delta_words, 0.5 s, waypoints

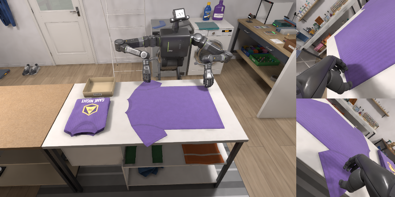R -20 889 1299, 0 100 -1, 10 -1 -99, 35, tips 15 22 125, 21 72 125, 4 72 125, -12 73 122, -28 75 109. L 476 890 1203, 1 100 -1, -1 1 100, 35, tips 15 -22 125, 21 -72 125, 4 -72 125, -12 -73 122, -27 -75 109. Base. Camera 925, -2 65 76, 100 3 0

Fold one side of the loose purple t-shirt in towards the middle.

R down 20 tipaway 0t500500500i500500500m500500500r500500500l500500500 L left 2 down 20 tipnear 1 open 1t500500500i500500500m500500500r500500500l500500500 B500500500
